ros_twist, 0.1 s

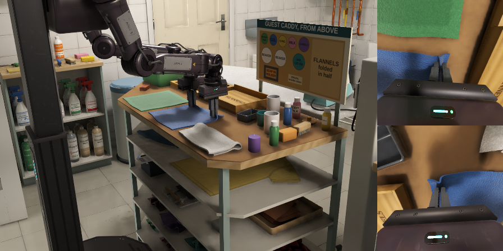R 526 -96 20, 1 0 -100, -100 0 -1, 4. L 527 84 16, 1 0 -100, 100 -1 1, 8. Base. Camera -289 -1399 528, 44 83 -34, 87 -48 -4

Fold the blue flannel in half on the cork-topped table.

right_twist: {linear: {x: 0.000, y: 0.000, z: 0.000}, angular: {x: 0.00, y: 0.00, z: 0.00}}
right_gripper: {position: 0.000}
left_twist: {linear: {x: -0.006, y: 0.000, z: 0.000}, angular: {x: 0.01, y: 0.02, z: 0.00}}
left_gripper: {position: 0.008}
cmd_vel: {linear: {x: 0.000, y: 0.000}, angular: {z: 0.00}}
